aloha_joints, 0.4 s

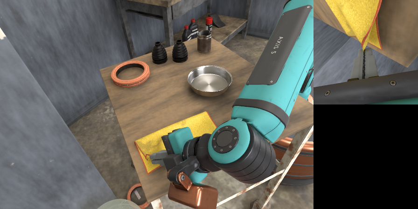R joints -49 22 92 -58 67 41, 730 507 858, 70 -39 -60, -24 66 -71, 2. Camera 681 777 1297, 6 -72 -69, -99 4 -13
[-0.858, 0.379, 1.605, -1.013, 1.169, 0.712, 0.02]

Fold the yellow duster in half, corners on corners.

[-0.861, 0.397, 1.613, -1.021, 1.160, 0.738, 0.00]
